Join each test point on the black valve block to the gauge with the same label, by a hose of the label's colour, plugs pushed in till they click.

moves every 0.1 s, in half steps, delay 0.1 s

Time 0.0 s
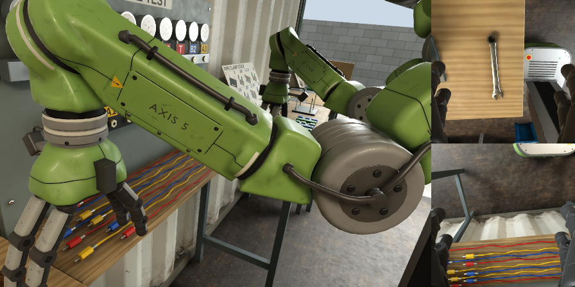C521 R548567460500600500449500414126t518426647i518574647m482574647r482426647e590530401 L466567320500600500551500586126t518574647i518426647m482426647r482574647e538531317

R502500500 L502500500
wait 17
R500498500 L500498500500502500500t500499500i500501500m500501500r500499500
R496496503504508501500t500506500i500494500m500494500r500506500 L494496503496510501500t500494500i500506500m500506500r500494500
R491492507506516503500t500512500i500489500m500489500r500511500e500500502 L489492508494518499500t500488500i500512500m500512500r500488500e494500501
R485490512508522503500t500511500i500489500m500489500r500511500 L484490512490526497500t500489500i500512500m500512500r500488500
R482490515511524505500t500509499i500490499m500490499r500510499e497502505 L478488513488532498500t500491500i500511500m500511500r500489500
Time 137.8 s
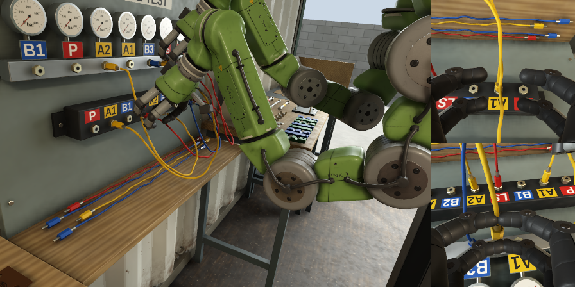C521 R471523444445582517457490410000t519489631i518502630m482505633r482495633e559527438 L470551409446580525458500409032t518524631i518476631m482476631r482524631e545562371

L532554425499480494500
L514570427499476492500
L503576431499474492500
L497578434497476490500
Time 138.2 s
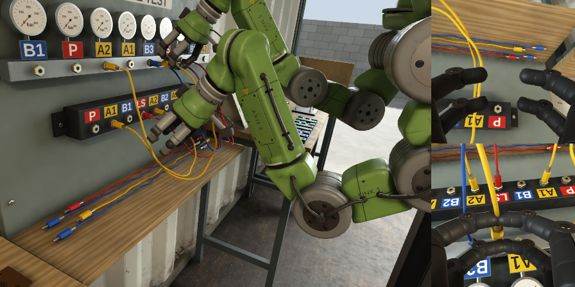C521 R471523444445582517457490410000t519489631i518502630m482505633r482495633e559527438 L478561393445581518470501405032t518524631i518476631m482476631r482524631e557570363

L493578436497476490500
L491578437497474492500
L492580439497474492500
L492578439499474492500
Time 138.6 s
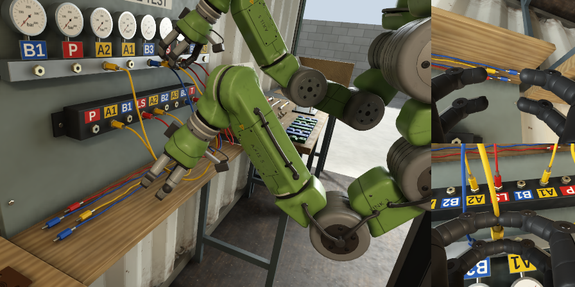C521 R471523444445582517457490410000t519489631i518502630m482505633r482495633e559527438 L476578379448585507488501401032t518524631i518476631m482476631r482524631e563576358

L492576439499476492500
L493566446497478494500
R502498500 L494554456497482494500
R491502491498496498500 L498530474
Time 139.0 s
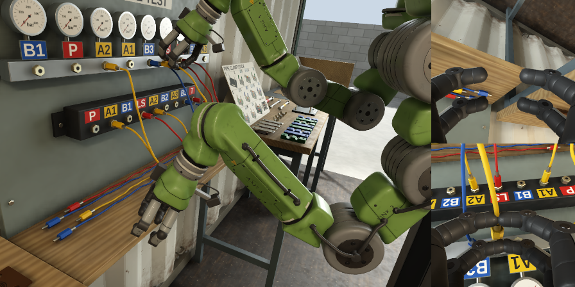C521 R471523444445582517457490410000t519489631i518502630m482505633r482495633e559527438 L474594366452588498505501400032t518524631i518476631m482476631r482524631e568580356

R477506481495492497500
R462508475494490497500
R456508476494488497500
R460506489496492499500t500508495i500489492m500483488r500517489
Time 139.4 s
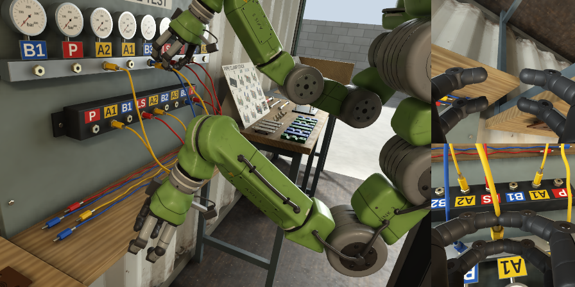C521 R466524440446583513461489409000t519489631i518502630m482505633r482495633e556525437 L473598363454589495509500400032t518524631i518476631m482476631r482524631e569581356

R469502506t500509495i500487491m500481487r500519488 L502498502
R483498510t500510493i500485489m500480485r500520486
Rt500507496i500490494m500485490r500515491
Rt500506496
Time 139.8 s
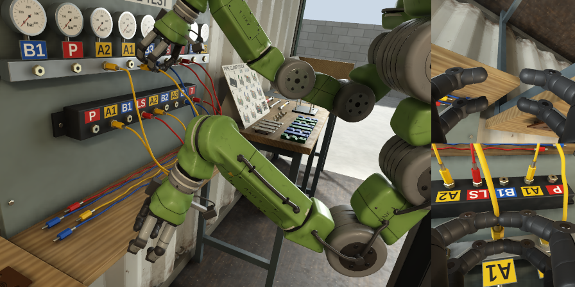C521 R459525439447584510464488408000t519489631i518502630m482505633r482495633e551523438 L473598363454589495509500400032t518524631i518476631m482476631r482524631e569581356

hold
hold
hold
hold
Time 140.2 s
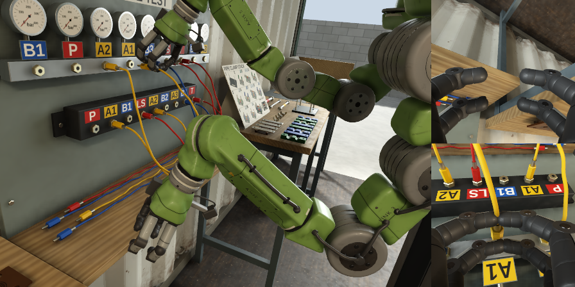C521 R459525439446584510464487408000t519489631i518502630m482505633r482495633e551523438 L473598363454589495509500400032t518524631i518476631m482476631r482524631e569581356

hold
R504498501
hold
R504498501
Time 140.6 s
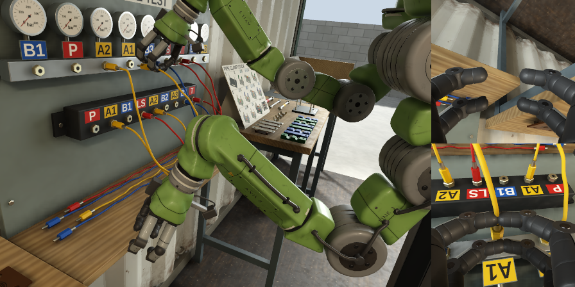C521 R459525439446584509464487408000t519489631i518502630m482505633r482495633e551523438 L473598363454589495509500400032t518524631i518476631m482476631r482524631e569581356

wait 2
R495498507
R487498510500498500500
R485500510
R489500510
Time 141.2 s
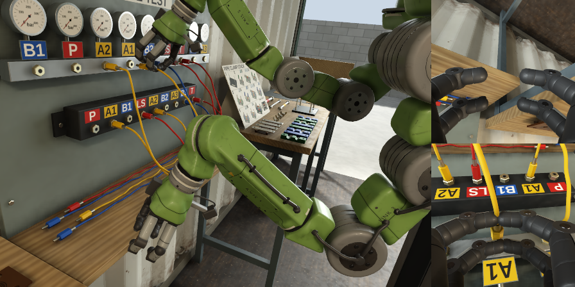C521 R457525440446584509465487407000t519489631i518502630m482505633r482495633e550522439 L473598363454589495509500400032t518524631i518476631m482476631r482524631e569581356

R493498507
R495496505
R497498505
R497498505
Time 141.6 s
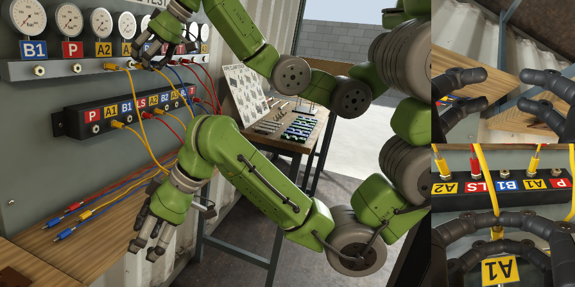C521 R455525441446584509465487407000t519489631i518502630m482505633r482495633e548521439 L473598363454589495509500400032t518524631i518476631m482476631r482524631e569581356

R497498505
R495498505
R493500507t500507496i500490493r500516490
R491500511500502502500t500508495i500488492m500482488r500518488
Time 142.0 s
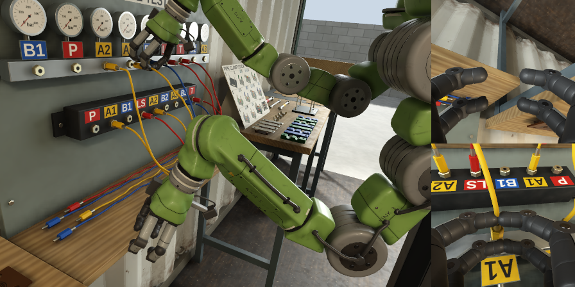C521 R453525442446584509465487407000t519489630i518502630m482505633r482495633e548520440 L474598363454589495509500400032t518524631i518476631m482476631r482524631e569581356

R490502514500504500500t500510494i500486490m500480486r500520486
R490502514500504500500t500511494i500484489m500479484r500521485
R493502509t500512493i500482487m500477482r500523483
Rt500513492i500481486m500475480r500525481
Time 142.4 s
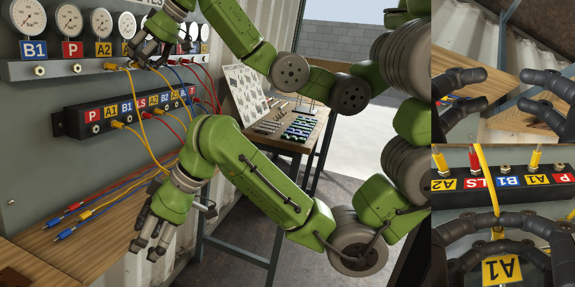C521 R452525443447584509463487408000t519489630i518502630m482505633r482495633e547519440 L474598363454588495509500400032t518524631i518476631m482476631r482524631e569581356

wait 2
Rm500475481
Ri500480486m500475480
R493500509500502500500t500518488i500475478m500469472r500530473
R489502512500506500500t500518487i500474477m500469471r500531472
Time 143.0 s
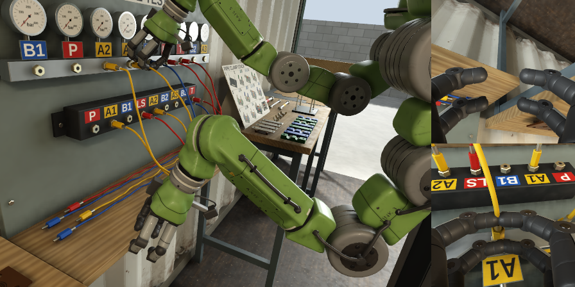C521 R452525443447584510463487408000t519490630i518502630m482505633r482495632e547520440 L474598363454588495509500400032t518524631i518476631m482476631r482524631e568581356

R486502514500508500500
R484504518500508500500m500469471
R477506525502506500500i500474479
R470512532
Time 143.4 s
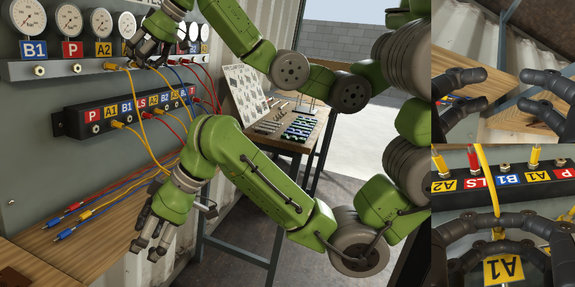C521 R452525443448584511458486410000t519491628i518502628m482505633r482495632e546518440 L474598362453588496509500400032t518524631i518476631m482476631r482524631e568581356

R472512530
Rt499517490
hold
hold
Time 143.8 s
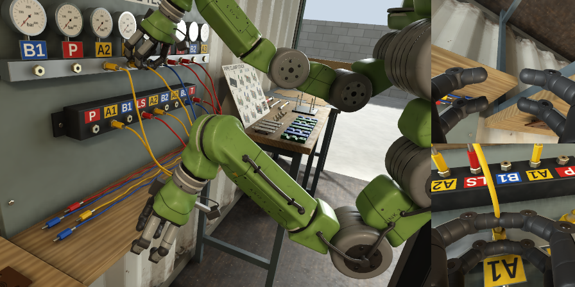C521 R451526444448585512458487410000t519491628i518502628m482505632r482496632e545518440 L475598362453588496509500400032t518524631i518476631m482476631r482524631e569581356

hold
Rt500517490
hold
R479506527t500515491i500476482m500471474r500529475
R489500520t500506496i500490492m500485486r500515486
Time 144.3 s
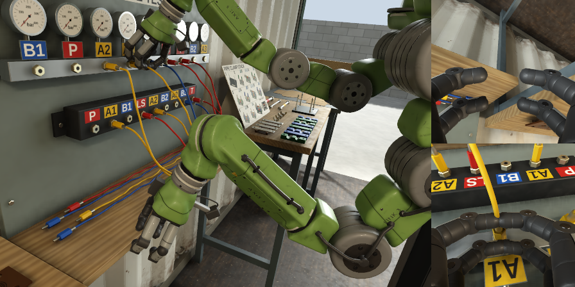C521 R451526444448584512457486411000t519491628i518502628m482505632r482496632e545518440 L475598362453588496509500400032t518524631i518476631m482476631r482524631e568581356

R494496517t500492501i500511500m500507496r500493496
R498494514t500485504i500521502m500519498r500481498
R502488512t500483506i500523504r500481501
R507480505500500502500t500489503i500522505
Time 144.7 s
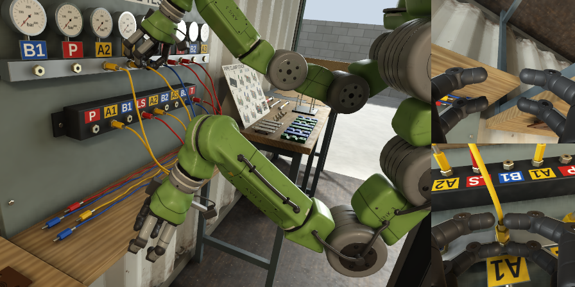C521 R451525445448584513457487411015t519481630i518512626m482515629r482485629e545518440 L473598363454589495509500400032t518524631i518476631m482476631r482524631e568581356

R519478491500500502500t500497500i500510502
R538474483503500506500t500501499i500501501
R555480476505502509500i500497500
R575482472506502513500
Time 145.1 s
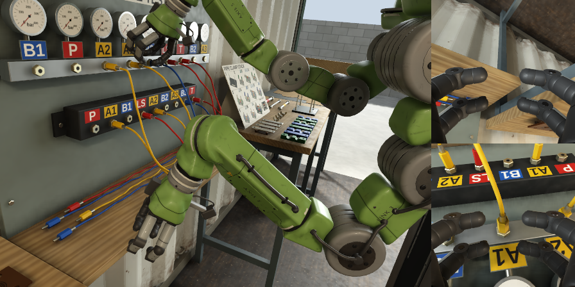C521 R455521444445582514457487410035t519475631i518526631m482524630r482476631e547519439 L473598363454589495509500400032t518524631i518476631m482476631r482524631e569581356

R591482471508502515500
R602486476508504515500
R606494490508506511500
R603508518507508507500
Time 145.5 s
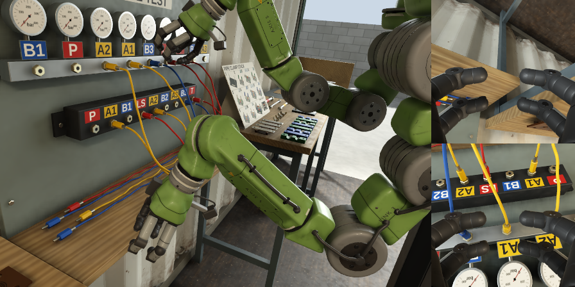C521 R474518438436575519457486411033t519476631i518524631m482524630r482476631e560529434 L473598363454589495509500400032t518524631i518476631m482476631r482524631e569581356

R597518543506510503500e573542516
R589528561504510499500e572534525
R582530570504510497500
R575534577503512495500
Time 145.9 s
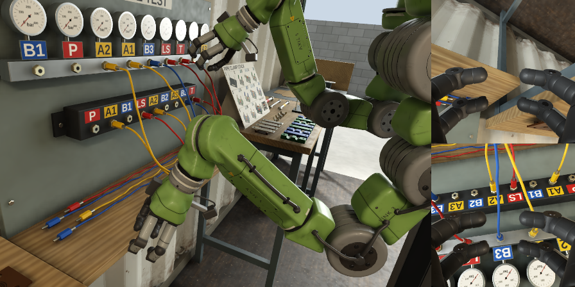C521 R493522447435572526452488413033t519476631i518524631m482524630r482476631e575539437 L473598363454589495509500400032t518524631i518476631m482476631r482524631e569581356

R571536579503512494500
R569536579503512494500
R567536580501510494500
R568538582501510494500
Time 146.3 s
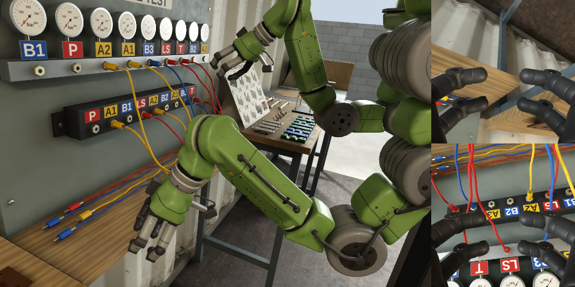C521 R507529464439573532446491416033t519476631i518524631m482524630r482476631e587546443 L473598363454589495509500400032t518524631i518476631m482476631r482524631e569581356

R568538584503512494500
R566538582503512494500
R563542580501512494500
R563546578501512492500
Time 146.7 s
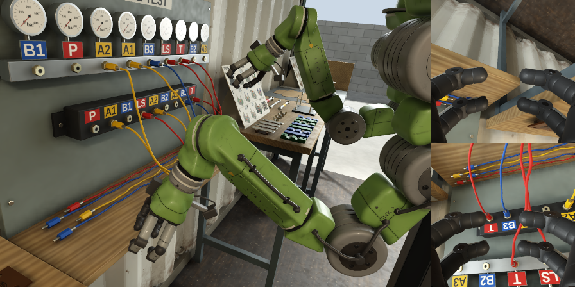C521 R521537481444575537440494420033t519476631i518524631m482524630r482476631e597553448 L474598363454589495509500400032t518524631i518476631m482476631r482524631e569581356

R563550576501514492500
R558556573499514492500
R554564567499514494500
R549572562497514492500
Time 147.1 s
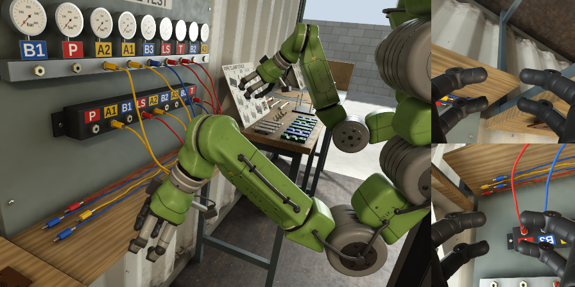C521 R533548497452577541433497426033t519476631i518524631m482524630r482476631e605560450 L474598363454589495509500400032t518524631i518476631m482476631r482524631e568581356

R544580555497516492500
R534588544495518491500
R525596533493518491500
R517602524491516491500
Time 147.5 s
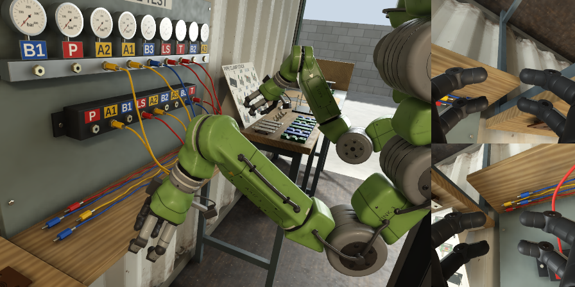C521 R541566508461581543424499434033t519476631i518524631m482524630r482476631e611568449 L474598363454589495509500400032t518524631i518476631m482476631r482524631e568581356

R511604519491516491500
R502604518491514491500
R491602519489508491500 L494500501500502500500
R473594524488498489500 L473504508499510496500
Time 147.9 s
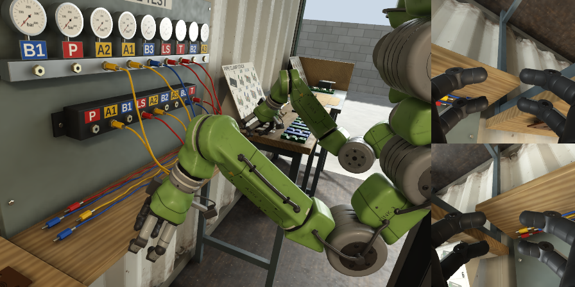C521 R543589513471587541418499443033t519476631i518524631m482524630r482476631e614574448 L473598363454589495509500400032t518524631i518476631m482476631r482524631e568581356

R451578527488486489500 L450510515499520492500
R433552525490474489500 L430514522498528488500
R422528523493468491500 L421518525498534486500
R420510519493464493500 L417516527498536486500
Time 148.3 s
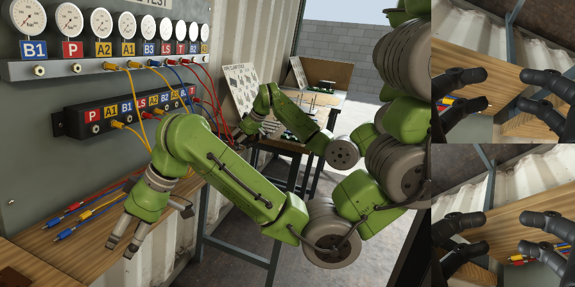C521 R532604518474592530425501433033t519476631i518524631m482524630r482476631e606576454 L462601367460592501493498400032t518524631i518476631m482476631r482524631e557579357

R420502519493462493500 L417514525498536488500
R422500519493462493500 L417514525498534488500
R427500516493466495500 L423514525496532488500
R437500515494470497500 L434512521497528490500
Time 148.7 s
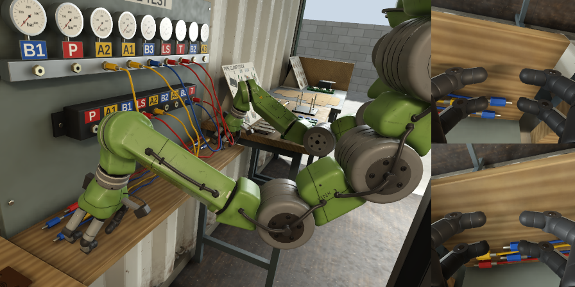C521 R515606521474595518445501416033t519476631i518524631m482524630r482476631e592571464 L444605373471595509468499405032t518524631i518476631m482476631r482524631e537572359

R453498510496478499500 L454508516499522494500
R478496505498488500500 L479502507
R496496499500496500500 L496498501500502500500
hold
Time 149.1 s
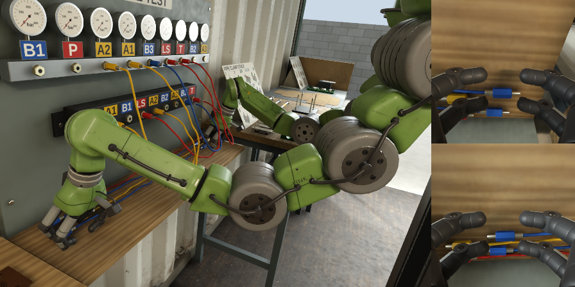C521 R506607523474596512457499410033t519476631i518524631m482524630r482476631e583566471 L435607376477597511456500410032t518524631i518476631m482476631r482524631e525565360

hold
R502498500
hold
hold
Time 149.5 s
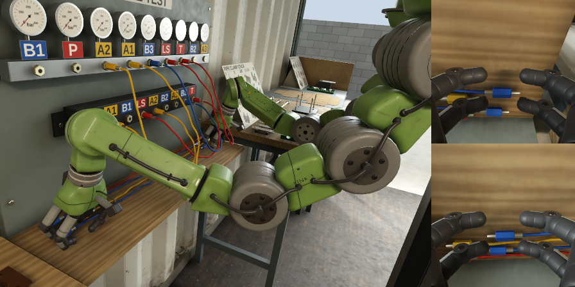C521 R506606523474596512457500410033t519476631i518524631m482524630r482476631e583566471 L436607376477597511457500410032t518524631i518476631m482476631r482524631e525565360

hold
L502498498
hold
hold
R487502506497500494500t500501499i500498500m500499500r500502500 L487502508497500494500t500499500i500502500m500502500r500498500
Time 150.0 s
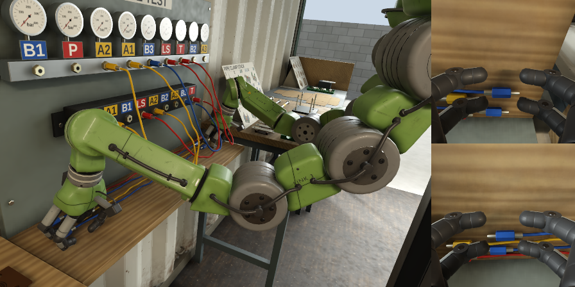C521 R506606523474596512457500410033t519476631i518524631m482524630r482476631e583566471 L435607375476597511457500410032t518524631i518476631m482476631r482524631e525565360

R471506512494500489500t500505499i500495500m500495500r500505500 L472504516494500489500t500495500i500505500m500505500r500495500
R460508516494498487500t500505500 L464506519494500485500i500505500m500505500r500495500
R464514515494498485500i500495500m500495500r500505500 L466512519494500485500i500505500m500505500r500495500
R479516509494500489500t500502500i500496500 L480516513494500489500t500498500
